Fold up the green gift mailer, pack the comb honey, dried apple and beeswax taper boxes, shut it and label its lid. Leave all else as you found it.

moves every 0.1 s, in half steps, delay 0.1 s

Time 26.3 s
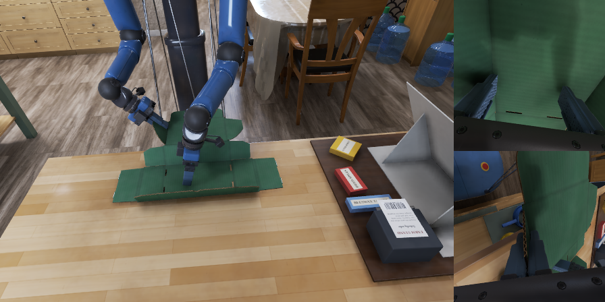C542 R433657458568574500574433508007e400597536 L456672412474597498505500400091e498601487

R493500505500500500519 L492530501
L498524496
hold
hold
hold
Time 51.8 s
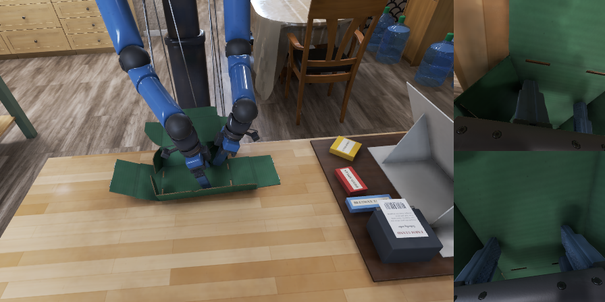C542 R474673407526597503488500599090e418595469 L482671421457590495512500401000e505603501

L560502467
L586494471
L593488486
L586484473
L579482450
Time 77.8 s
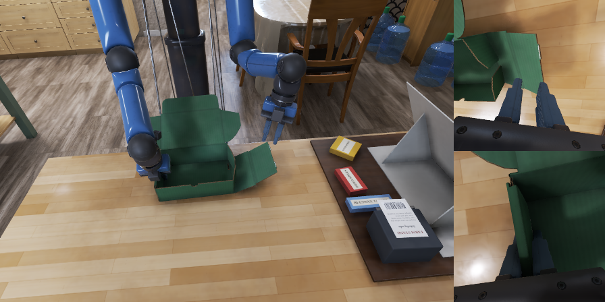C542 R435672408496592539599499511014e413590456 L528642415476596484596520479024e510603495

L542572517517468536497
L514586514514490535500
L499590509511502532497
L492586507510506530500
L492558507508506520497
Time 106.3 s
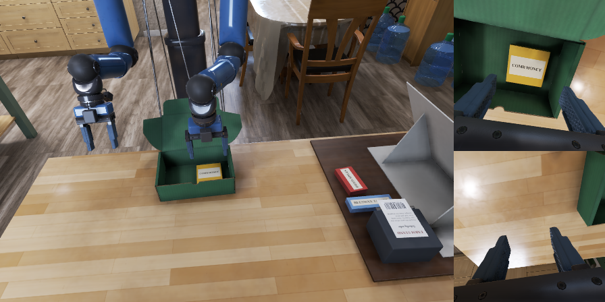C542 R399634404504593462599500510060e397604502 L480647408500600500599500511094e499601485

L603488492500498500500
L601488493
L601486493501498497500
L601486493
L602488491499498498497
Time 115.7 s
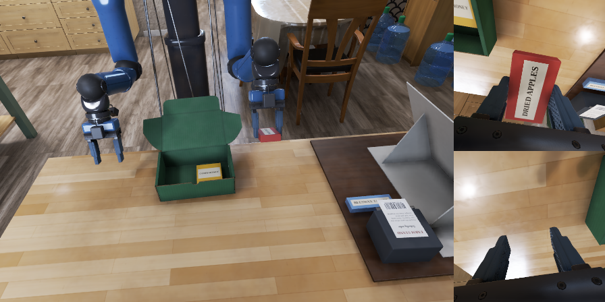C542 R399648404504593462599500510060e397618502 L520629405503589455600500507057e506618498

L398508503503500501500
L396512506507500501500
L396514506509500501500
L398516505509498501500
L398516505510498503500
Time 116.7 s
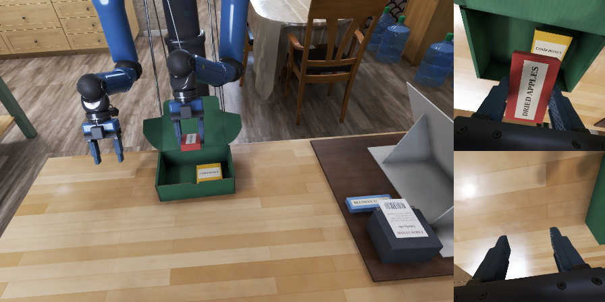C542 R400648404504593462599500510060e397618503 L463636409504594466599499510057e497616492

L441508505
L482500503503500501500
hold
hold
L502500499
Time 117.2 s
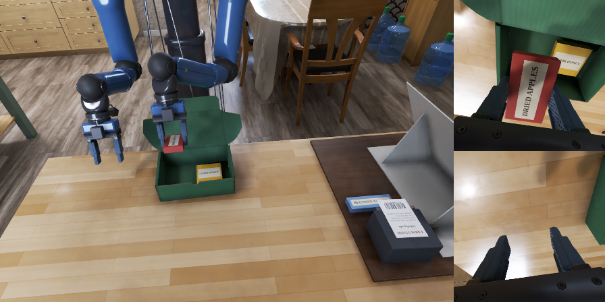C542 R399648404504593462599500510060e397618502 L452637410503595469599500511057e492615487

hold
L500508496507500501500
L501524491522500502500
L503538486532500504500
L502546484535500505500
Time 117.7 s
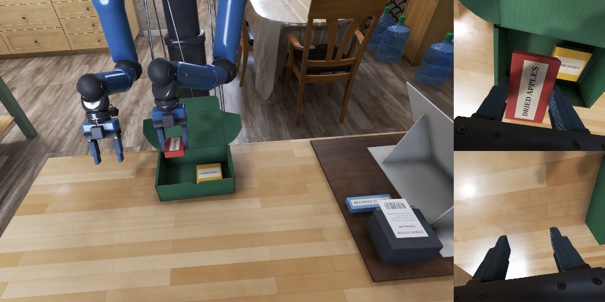C542 R399648404504593462599500510060e397618503 L452640409503597477599500511057e491614484

L501562487529500503500
L501580491519500503500
L501592497510500503500
L501594502
L501580502
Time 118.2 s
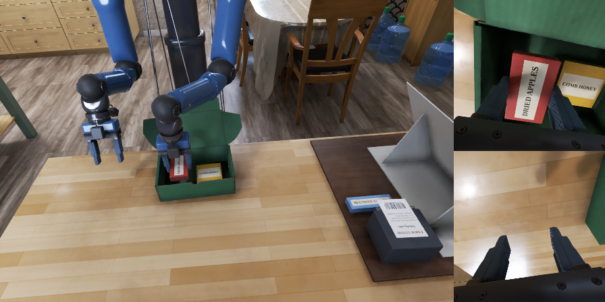C542 R399648404504593462599500510060e397618502 L453660406500600500599500511057e489611476

L500556500
L500530500498500501511
L500510500
hold
L500500500
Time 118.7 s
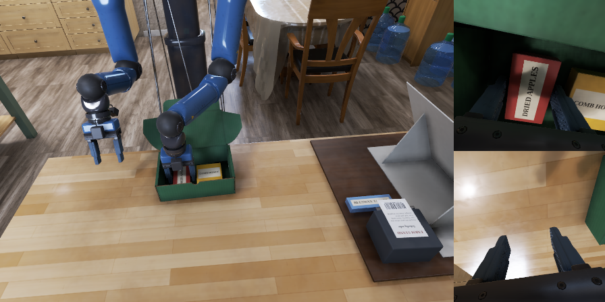C542 R399648404504593462599500510060e397618503 L453673406500600500599500511066e490612477

L500482500
L500450500
L500428500
L500424500
L500424500
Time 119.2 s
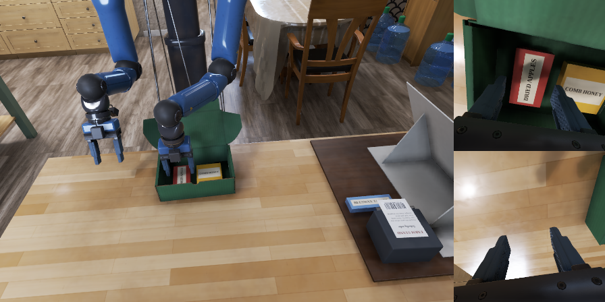C542 R399648404504593462599500510060e397618503 L453664406499600500599501511068e490612477

L500424500
L500444500
L500474500
hold
hold
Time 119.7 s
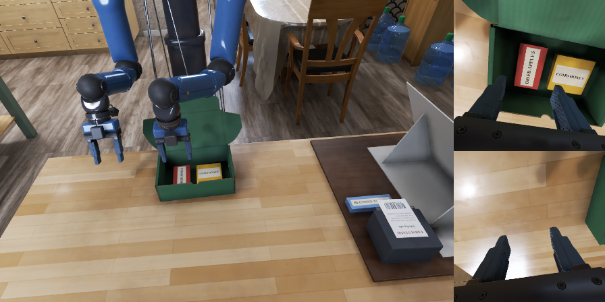C542 R399648404504593462599500510060e397618503 L453648406499600500599501511068e488611475

hold
L547502487494482496500
L593504475488466492500
L612504472486460493500
L612504472486460493497
L612504472485460491500
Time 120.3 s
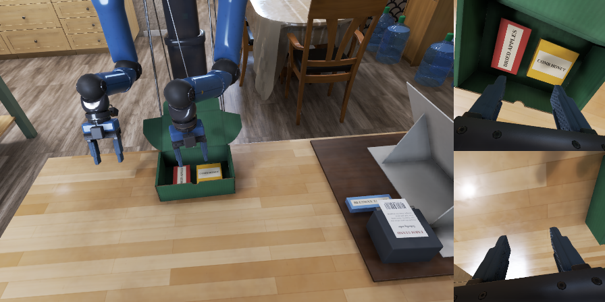C542 R399648404504593462599500510060e397618502 L469649401504600493595498531068e494612477

L610504472485460491500
L610504472485460491500
L610504472487460490500
L610504472487460490500
L612502472485460491500
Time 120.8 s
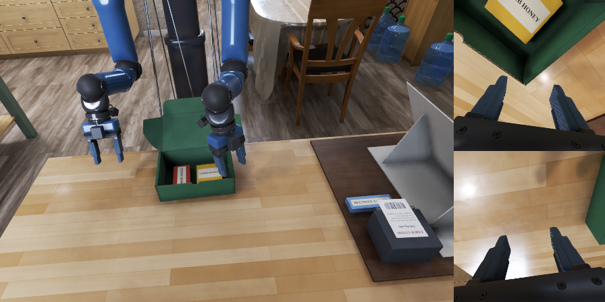C542 R399648404504593462599500510060e397618503 L499650393516597484576498565065e501614479

L612502473485460491500
L610502474485460491497
L610502472485460491500
L612502472485460491500
L610502474485460491500
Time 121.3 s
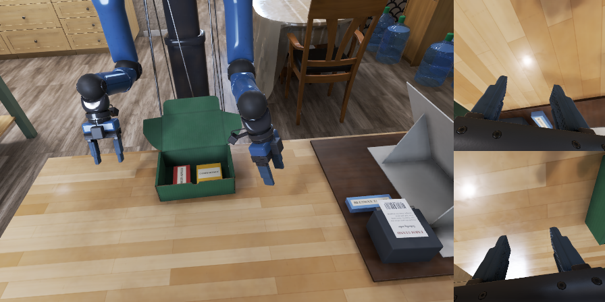C542 R400648404504593462599500510060e397618503 L527651386529594481549503587065e507612475

L610502474485460491500
L610502474485460491500
L610502474485460491500
L610502474485460491500
L600500476485464491497
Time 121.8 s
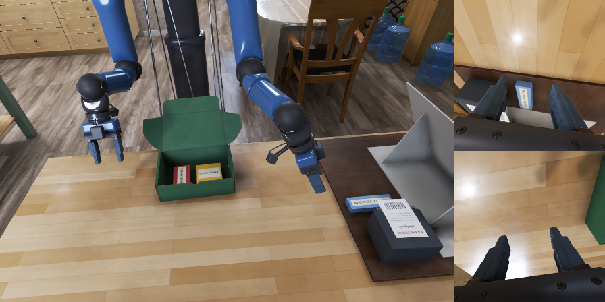C542 R399648404504593462599500510060e397618503 L561652378545588483510514599062e515607465

L561498486491478493500
L519498494497492497497
L500498500500500500497
hold
hold
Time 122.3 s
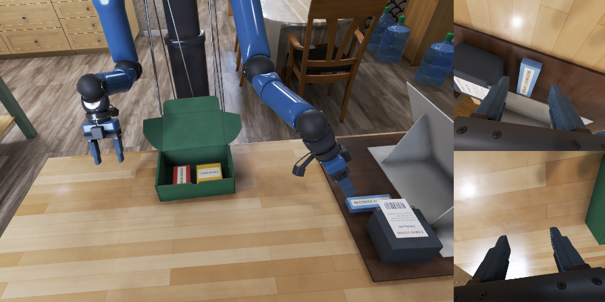C542 R400648404504593462599500510060e397618503 L575652375551585486493520598059e520603459

hold
hold
L532530493
L563558489
L560560488499500498500
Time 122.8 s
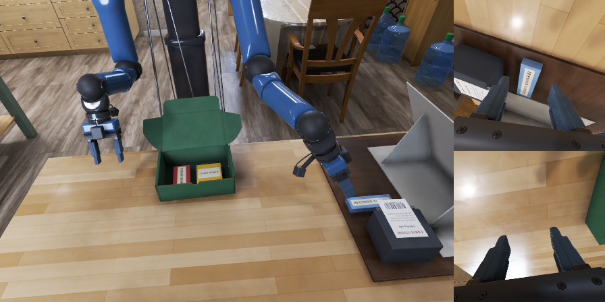C542 R399648404504593462599500510060e397618503 L578655374551585486493520598059e522602458

L544550491
L531542492
L524536495
L512520497
L504506498
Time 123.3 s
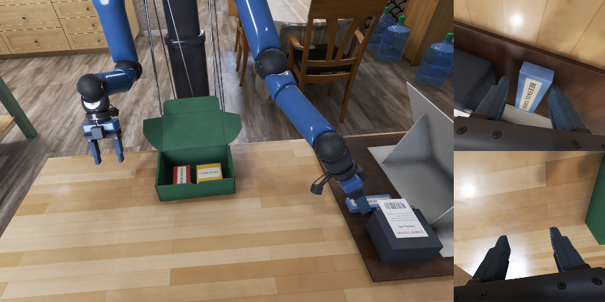C542 R400648404504593462599500510060e397618503 L590669372552585486493520598059e529594450

hold
L502504499500500500496
hold
hold
L503504501498500501496
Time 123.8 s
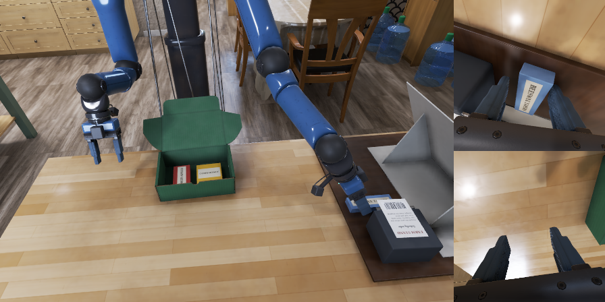C542 R399648404504593462599500510060e397618503 L590669372552585487493520598059e530593449

hold
L503502501500500500496
hold
L502502499500500500496
hold
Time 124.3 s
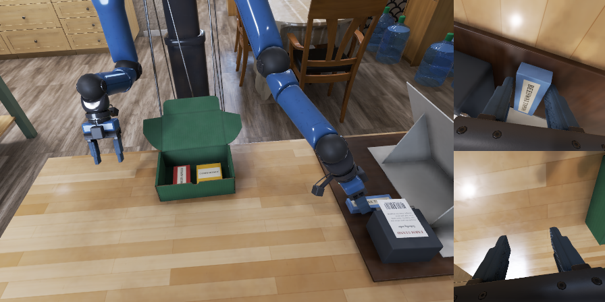C542 R399648404504593462599500510060e397618503 L590669372551585487493520598048e530593449

L500500500497500499496
hold
L500502500500500500496
hold
L499502498500500500505
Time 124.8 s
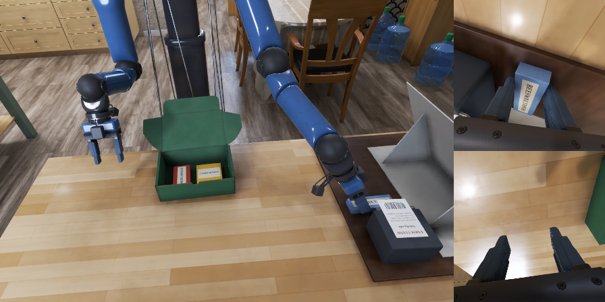C542 R399648404504593462599500510060e397618502 L590669372551585487493520598044e530593449

L500496500
L500472504
L498444512
L498420520
L497408525
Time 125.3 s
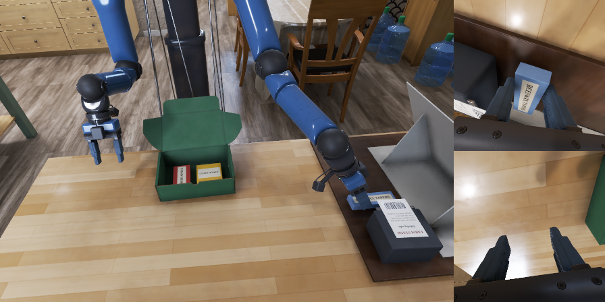C542 R400649404504593462599500510060e397618502 L590663373551585486493520598044e528597453

L498402516
L500408504
L502444499
L501480497
hold
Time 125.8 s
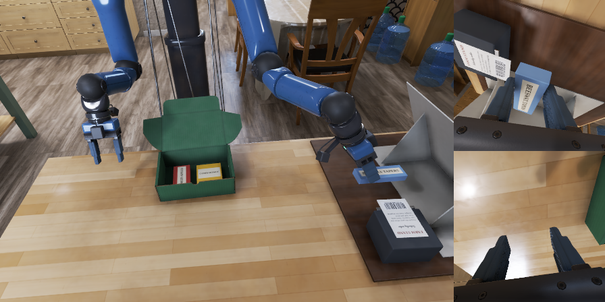C542 R399648404504593462599500510060e397618502 L589641376551585486493520598044e527600457

hold
hold
hold
hold
L499498503
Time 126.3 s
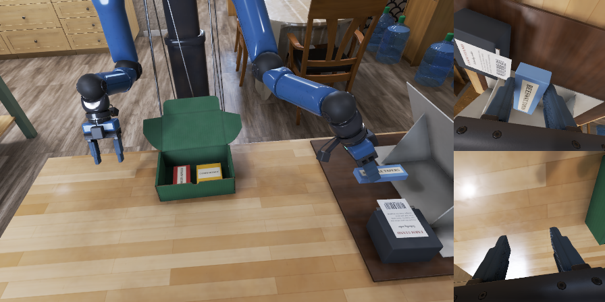C542 R400648404504593462599500510060e397618503 L590641376551585487493520598044e527600457

hold
hold
hold
R500494500 L500494500
R500482500e500482500 L500482500e500482500
R500466500e500464500 L500466500e500464500
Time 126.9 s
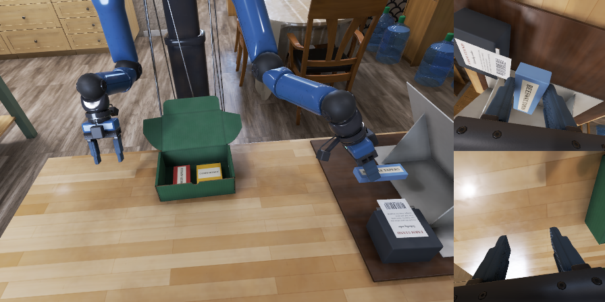C542 R400648404504593462599500510060e397618502 L589640376551585487493520598044e527600457

R500458500e500456500 L500456500e500456500
R499460503e500458500 L501458502e500460500
R499468503e501466502 L500468500e501468502
R500484500e500482500 L500484500e499484503
hold
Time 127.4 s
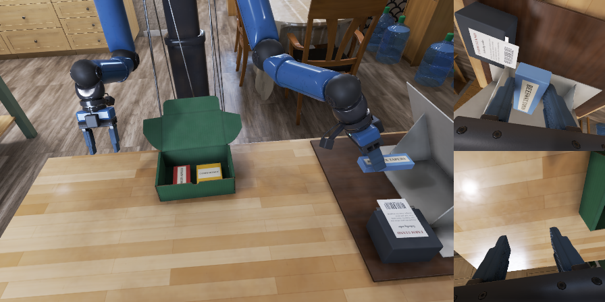C542 R399638404504593462599500510060e397608502 L590630376551585486493520598044e527590457

L500500500
hold
hold
R505492476 L465500504500528496500
R512484450 L429502505501554491500
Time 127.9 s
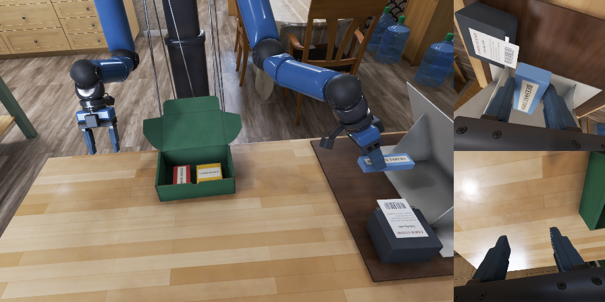C542 R400638403504593463599500510060e397607502 L589630376551585485495520598044e527589457

R515482442 L415504509500560489500
R513484447 L416502506501560491500
R506488467 L416502506503562490500
R502494488 L416504506501562491500
L415504509501562491500
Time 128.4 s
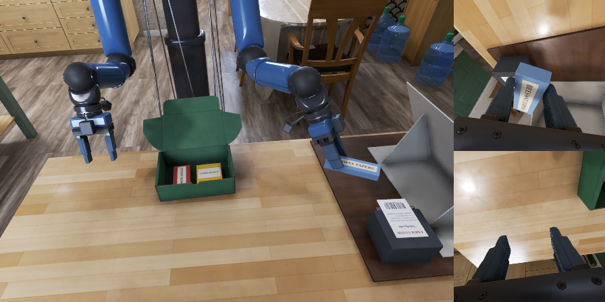C542 R402634391504593463599500510060e397606488 L566631378542580458552517584044e516601475

L413502510501562491500
L413504510501560491500
L413506510501560491500
R500500500 L413506510501562491500
L413504510501562491500
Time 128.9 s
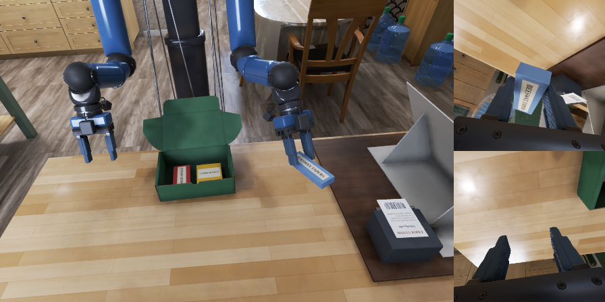C542 R403634391504593462599500510060e397606488 L541632381518578440591510540044e510606490

L412504512501562491500
L413504514503562490500
L413504514503560490500
L411506515501560491500
L412506517501562491500
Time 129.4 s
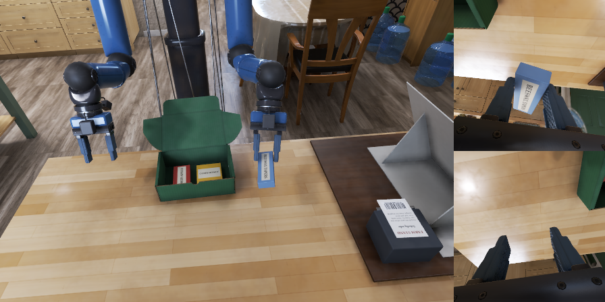C542 R403634391504593462599500510060e398606488 L517634385489579439598500483044e507607496

L414504516501562491500
L414504518501562491500
L412506519503562492500
L415506520503562492500
L417504519501560491500
